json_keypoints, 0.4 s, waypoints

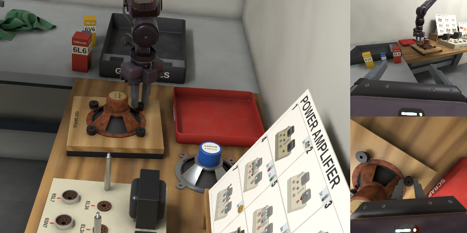R 521 -199 60, 0 0 -100, 99 -13 0, 24. L 408 350 162, 38 -91 -15, -93 -37 -8, 110. Base. Camera -425 -1094 840, 66 53 -53, 67 -73 10
{"right": {"points": [521.2, -199.1, 180.2, 499.2, -196.4, 60.2, 543.2, -202.1, 60.2]}, "left": {"points": [362.6, 460.0, 180.4, 347.7, 326.5, 156.6, 468.0, 374.4, 167.6]}, "base": [0.0, 0.0, 0.000]}

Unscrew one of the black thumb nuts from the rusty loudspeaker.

{"right": {"points": [521.1, -198.6, 180.3, 491.4, -195.2, 60.3, 550.3, -202.6, 60.2]}, "left": {"points": [362.6, 459.7, 180.5, 347.8, 326.1, 156.5, 468.1, 374.1, 167.7]}}
